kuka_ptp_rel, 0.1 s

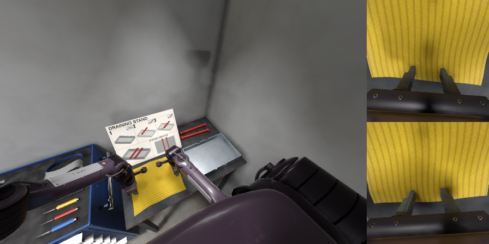R joints -1 0 -10 86 1 -85 105, 440 -163 868, 0 0 -100, 100 -10 0, 51. L joints 74 13 -124 71 -50 -3 -124, 463 86 869, -1 0 -100, -100 10 1, 50. Torso joints 930. Base. Camera 127 -41 1644, 61 -35 -71, -50 -87 0

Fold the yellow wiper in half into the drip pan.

R: PTP_REL {A1 0.22, A2 -0.05, A3 0.10, A4 -0.47, A5 -0.02, A6 0.20, A7 -0.09}
L: PTP_REL {A1 -0.29, A2 -0.17, A3 -0.12, A4 -0.55, A5 0.20, A6 0.16, A7 -0.23}
